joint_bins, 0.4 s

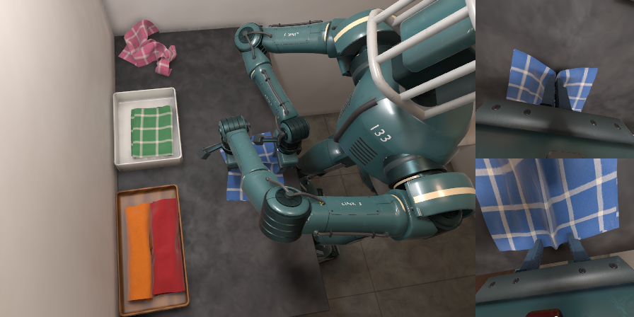R joints 65 28 -99 132 57 -90 105, 253 -62 19, 6 0 -100, 1 -100 0, 48. L joints 99 -2 -118 87 -75 63 82, 397 -63 58, -5 0 -100, 1 -100 0, 4. Torso joints 325. Camera 511 372 1063, -12 -40 -91, -99 15 6

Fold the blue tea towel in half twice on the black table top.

126 128 126 126 125 130 127 111 128 128 128 128 128 128 128 7 128
